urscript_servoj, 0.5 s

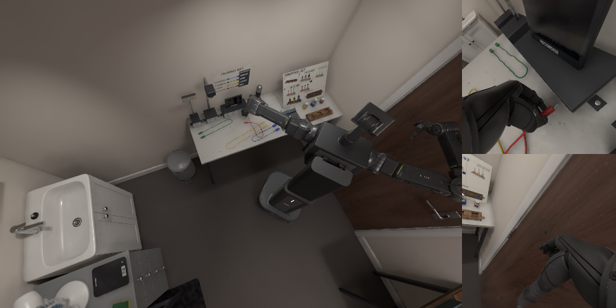R joints 30 117 -13 126 102 -59 32, 398 -365 1265, 0 0 -100, 100 0 0, 81, tips 13 -10 103, 18 89 104, 3 90 105, -11 90 102, -24 88 86. L joints 70 88 -116 78 79 -51 140, 297 640 864, 32 -16 -93, 67 -66 34, 5, tips 11 -29 104, 19 -47 105, 4 -47 105, -9 -36 47, -18 -35 43. Torso joints 832. Base. Camera -614 301 2239, 35 18 -92, 48 -88 1
servoj([0.5195, 2.0337, -0.2186, 2.2040, 1.7723, -1.0284, 0.5556]) # right
rq_move(0) # right
set_thumb([0.013, -0.010, 0.103]) # right
set_index([0.018, 0.089, 0.104]) # right
set_middle([0.003, 0.090, 0.105]) # right
set_ring([-0.011, 0.090, 0.102]) # right
set_little([-0.024, 0.088, 0.086]) # right
servoj([1.2140, 1.5290, -2.0315, 1.3612, 1.3756, -0.8907, 2.4412]) # left
rq_move(238) # left
set_thumb([0.011, -0.029, 0.104]) # left
set_index([0.019, -0.047, 0.105]) # left
set_middle([0.004, -0.047, 0.105]) # left
set_ring([-0.009, -0.036, 0.047]) # left
set_little([-0.018, -0.035, 0.043]) # left
set_torso([0.832])
set_base([0.000, 0.000, 0.0000])

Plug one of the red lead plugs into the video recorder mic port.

servoj([1.2113, 1.5045, -2.0248, 1.3076, 1.4338, -0.9181, 2.4254]) # left
rq_move(255) # left
set_thumb([0.013, -0.048, 0.096]) # left
set_index([0.018, -0.039, 0.101]) # left
set_middle([0.005, -0.037, 0.100]) # left
set_ring([-0.009, -0.036, 0.046]) # left
set_base([0.000, 0.000, -0.0003])
